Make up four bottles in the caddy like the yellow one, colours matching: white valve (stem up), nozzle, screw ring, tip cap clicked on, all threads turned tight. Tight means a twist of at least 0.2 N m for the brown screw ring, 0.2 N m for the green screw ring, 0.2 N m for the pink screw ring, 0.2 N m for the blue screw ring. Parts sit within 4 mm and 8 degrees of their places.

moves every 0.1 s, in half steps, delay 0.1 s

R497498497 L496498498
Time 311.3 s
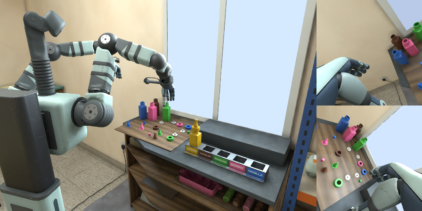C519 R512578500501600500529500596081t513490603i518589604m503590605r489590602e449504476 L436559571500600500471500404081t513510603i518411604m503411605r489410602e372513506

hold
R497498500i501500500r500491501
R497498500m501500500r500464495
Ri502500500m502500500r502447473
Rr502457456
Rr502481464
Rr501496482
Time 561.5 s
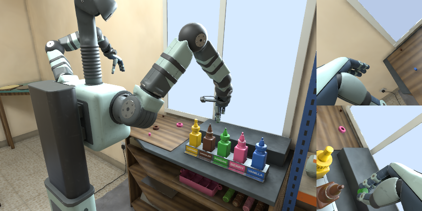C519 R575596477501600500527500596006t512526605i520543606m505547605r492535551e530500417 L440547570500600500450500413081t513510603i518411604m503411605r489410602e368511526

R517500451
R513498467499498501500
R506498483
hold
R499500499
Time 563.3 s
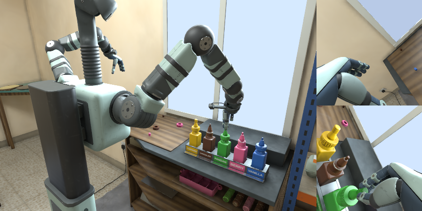C519 R578599468500600500526500597006t512526605i521543606m505547605r492535551e533502414 L440547570500600500450500413081t513510603i518411604m503411605r489410602e368511526

hold
hold
R499498499500502500500t501506498i499498499m500498499
Rt500502500i500499500m500499500
R499498499500502500500t500499500i500501500m500501500
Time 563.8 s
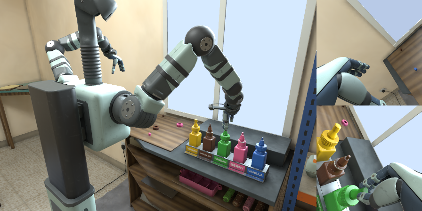C519 R578600468500600500527500596007t512526605i521543606m505547605r492535551e533502414 L439547570500600500450500413081t513510603i518411604m503411605r489410602e368511526

R499498499500504500500
Rt501500500i500502501m500501500
R499496499500502500500t501500500m500502500
R497486500500498500500t501498500i500506501m500503500
R491476503500494500500t500495499i499509499m500506500r500500501
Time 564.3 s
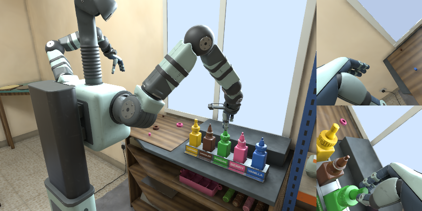C519 R578599468500600500528500596011t512524605i521546607m505549605r492535551e532501414 L440547570500600500450500413081t513510603i518411604m503411605r489410602e368511526

R471472522501492499500t500493499i500515500m500509500r500499503
R448474540500492500500t500492499i500514499m500511500r500499504
R430482557500490500500t500491500i500512499m500512500
R420490566500490500500t500490500i500510499m500511500
R417494569500492500500t500489500i500510500m500511500r500500501
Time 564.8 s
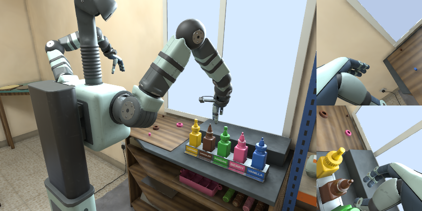C519 R564593480500600500520500598040t512512605i520564605m505565605r492534555e525496420 L439547570500600500450500413081t513510603i518411604m503411605r489410602e368511526

R417498569500492500500i500508500
R417500569500490500500t500497500
R418500568500490500500
R418504568500492500500t501502500
R421510571503492500500
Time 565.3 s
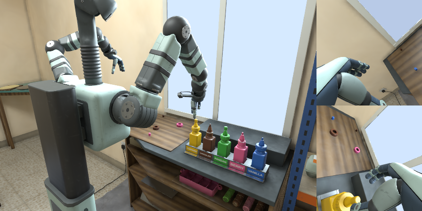C519 R542594499501600499512501599054t512506605i520572605m505572605r492534555e515494433 L439547570500600500450500413081t513510603i518411604m503411605r489410602e368511526

R425518572503490500500
R432526574500490500500
R436536575500492500500
R439544576501492501500
R445550573500490500500
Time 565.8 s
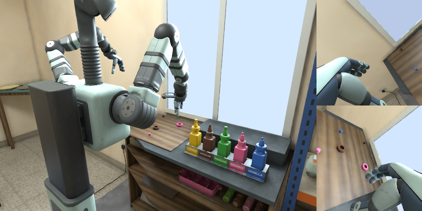C519 R523602520500600500504500600053t513507604i520572605m505572605r492534555e509500451 L439547570500600500450500413081t513510603i518411604m503411605r489410602e368511526

R450554573501490499500
R453558573503492500500
R453558573501492501500e508568558
R453558573500490500500e519574550
R453558573501490499500e524582546
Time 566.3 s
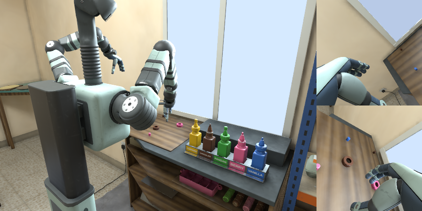C519 R511616539500600500496500600053t513507604i520572605m505572605r492534555e508513465 L439548570500600500450500413081t513510603i518411604m503411605r489410602e368511526

R455558572501492499500e512588546
R453556570501492501500e505594544
R456550565501490501500e500592538
R464542555501490499500e495586530
R473532541501492499500e492572521
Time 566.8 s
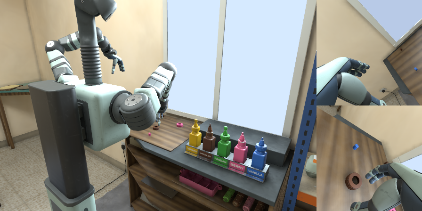C519 R498633559500600500486500599053t513507604i520572605m505572605r492534555e510540479 L439548570500600500450500413081t513510603i518411604m503411605r489410602e368511526

R482522528503492500500
R490510512
R496502501
R500498497500500500500
R503498497
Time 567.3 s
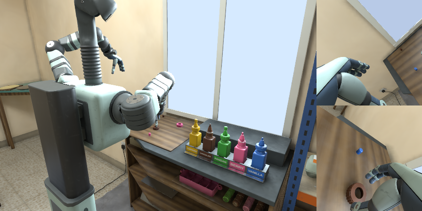C519 R495636563500600500483500598053t513507604i520572605m505572605r492534555e508547480 L439547570500600500450500413081t513510603i518411604m503411605r489410602e368511526

hold
R502500496t500502500i500498500m500498500
R502510496t500505500i500495500m500495500
R503522497i500495500
R503522497t500505500i500495500m501495500
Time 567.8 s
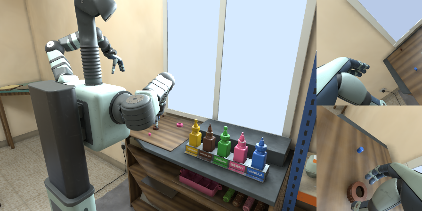C519 R496639563500600500483500598045t513510604i520568605m505568605r492534555e508549481 L439547570500600500450500413081t513510603i518411604m503411605r489410602e368511526

R500516497t500504500i500495500m501495500
R500508497t500504500i500495500m500495500
R499502496t499504500i500495500m500495500
Rt500502500i500499500m500499500
Rt500509499i499497500m500497499r500500499
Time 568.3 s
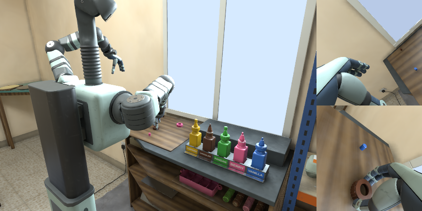C519 R496641563500600500483500598038t513513605i520563605m505563606r492534555e508551481 L439547570500600500450500413081t513510603i518411604m503411605r489410602e368511526

Rt501516497i499494499m500494498r500500497
Rt502518496i499492498m500492497
Rt501515497i499491498m500492498
Rt501512498i499493499m500493498r500500498
Rr500500498
Rr500500498
Rr500500498
R502498496
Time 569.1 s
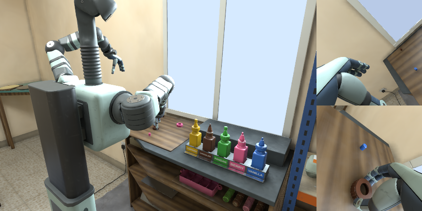C519 R496641563500600500483500598036t513515604i520563605m505563605r492534550e508551481 L439547570500600500450500413081t513510603i518411604m503411605r489410602e368511526

Rr500500498
hold
hold
R510490488500494500500m500494499r500501499
R522480477500490500500
R540464460500488500500
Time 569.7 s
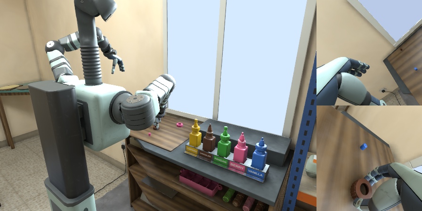C519 R498639561500600500479500598036t513515604i520563605m505563605r492535548e511548480 L439547570500600500450500413081t513510603i518411604m503411605r489410602e368511526

R550454448500486500500
R559446440500486500500t501513498i499492499m500493498r499501499
R562444437500486500500t501512498i499493499
R563442436500486500500
R562442437500486500500
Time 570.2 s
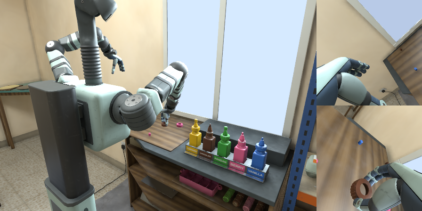C519 R512627548500600500468500595036t513514604i520563605m506562605r491536547e522535471 L439547570500600500450500413081t513510603i518411604m503411605r489410602e368511526

R562442437499486501500
R563442436499486501500t501514497i499492498e540462441
R565442437500486500500t500513498i500493499e538466438
R565444437500488500500
R563444436500488500500
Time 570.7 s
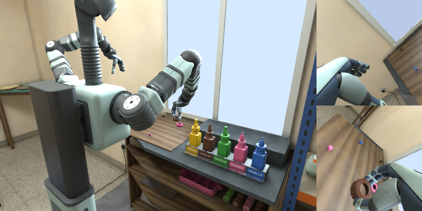C519 R531610530500600500455500589036t513514604i521563605m506562605r491536547e534520451 L439547570500600500450500413081t513510603i518411604m503411605r489410602e368511526

R563442436500486500500
R563444436499486501500
R562446434499486501500
R559450432500486500500
R559454426500488500500
